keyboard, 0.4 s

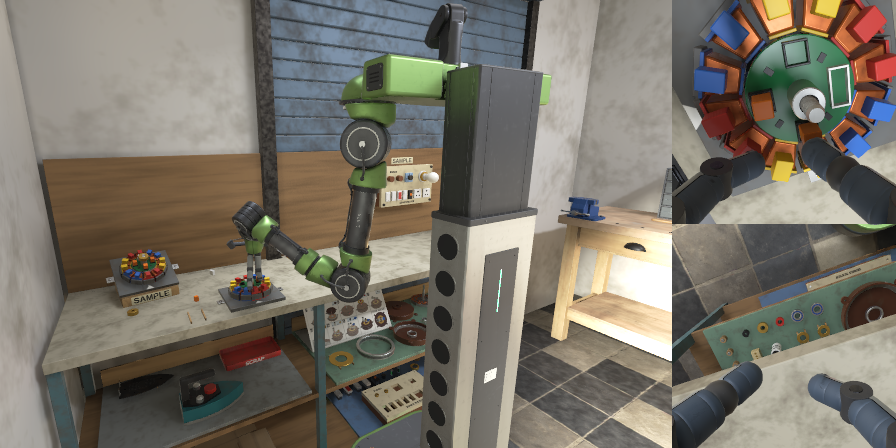R 595 421 1448, -1 100 0, -96 -1 -26, 66, tips 0 -21 146, 12 104 128, -12 21 147. L -265 437 1122, -1 99 13, -11 -13 99, 63, tips 0 19 145, 12 -104 127, -12 -18 146. Base. Camera 519, 0 23 97, 100 1 0

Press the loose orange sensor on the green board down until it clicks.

R> x1 L> d1 f17
